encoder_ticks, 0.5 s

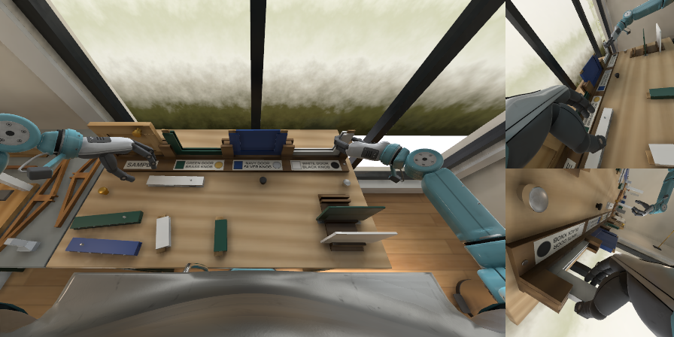R joints 12 48 -9 92 104 -36 -139, 562 -343 120, 93 -1 -38, 0 100 -3, 40, tips 15 20 125, 23 76 125, 6 74 125. L joints 7 68 0 114 97 -67 -22, 393 316 172, -13 -20 -97, -70 71 -5, 47, tips 15 -16 124, 23 -78 126, 7 -78 125. Torso joints 328. Base. Head 0 56. Camera 132 0 572, 56 0 -83, 0 -100 0
2185,2593,1947,3099,3234,1638,471,40,15,20,125,23,76,125,6,74,125,2132,2824,2047,3348,3152,1283,1802,47,15,-16,124,23,-78,126,7,-78,125,328,0,0,2048,2048,2686

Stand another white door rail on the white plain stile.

2046,2700,1999,3264,3190,1738,675,43,15,17,124,23,75,125,6,75,125,2168,2728,1875,3219,3233,1087,1542,48,15,-16,124,23,-79,126,6,-78,125,328,0,0,2048,2048,2686
